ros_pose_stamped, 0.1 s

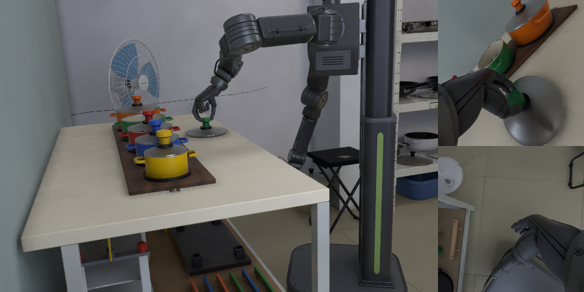R 276 -276 441, 27 72 -63, 10 -68 -73, 81, tips 13 -10 103, 18 89 104, 3 90 105, -11 90 102, -24 88 86. L 481 197 908, 0 0 -100, -91 -41 0, 28, tips 13 -19 104, 20 -59 105, 5 -59 105, -8 -33 52, -17 -33 47. Base. Camera 54 1670 1177, 25 -94 -24, -97 -24 -6
right_pose: {position: {x: 0.2758, y: -0.2765, z: 0.4412}, orientation: {x: -0.904, y: 0.010, z: -0.144, w: 0.402}}
right_gripper: {position: 0.0806}
right_thumb: {thumb_x: 0.0125, thumb_y: -0.0104, thumb_z: 0.1033}
right_index: {index_x: 0.0177, index_y: 0.0890, index_z: 0.1043}
right_middle: {middle_x: 0.0033, middle_y: 0.0897, middle_z: 0.1053}
right_ring: {ring_x: -0.0105, ring_y: 0.0899, ring_z: 0.1022}
right_little: {little_x: -0.0237, little_y: 0.0879, little_z: 0.0857}
left_pose: {position: {x: 0.4808, y: 0.1974, z: 0.9082}, orientation: {x: -0.839, y: 0.545, z: 0.001, w: 0.001}}
left_gripper: {position: 0.0277}
left_thumb: {thumb_x: 0.0127, thumb_y: -0.0186, thumb_z: 0.1043}
left_index: {index_x: 0.0203, index_y: -0.0589, index_z: 0.1054}
left_middle: {middle_x: 0.0051, middle_y: -0.0589, middle_z: 0.1052}
left_ring: {ring_x: -0.0079, ring_y: -0.0335, ring_z: 0.0520}
left_little: {little_x: -0.0173, little_y: -0.0330, little_z: 0.0466}
base: {forward: 0.0000, left: 0.0000, turn_left: 0.000}

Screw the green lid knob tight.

right_pose: {position: {x: 0.2759, y: -0.2763, z: 0.4413}, orientation: {x: -0.904, y: 0.010, z: -0.144, w: 0.402}}
right_index: {index_x: 0.0178, index_y: 0.0890, index_z: 0.1043}
right_ring: {ring_x: -0.0106, ring_y: 0.0899, ring_z: 0.1022}
left_pose: {position: {x: 0.4818, y: 0.1972, z: 0.9066}, orientation: {x: -0.763, y: 0.646, z: 0.001, w: 0.000}}
left_gripper: {position: 0.0126}
left_thumb: {thumb_x: 0.0148, thumb_y: -0.0416, thumb_z: 0.0973}
left_index: {index_x: 0.0189, index_y: -0.0462, index_z: 0.1022}
left_middle: {middle_x: 0.0049, middle_y: -0.0463, middle_z: 0.1009}
left_ring: {ring_x: -0.0079, ring_y: -0.0335, ring_z: 0.0500}
left_little: {little_x: -0.0172, little_y: -0.0329, little_z: 0.0453}
base: {forward: 0.0001, left: 0.0001, turn_left: 0.000}
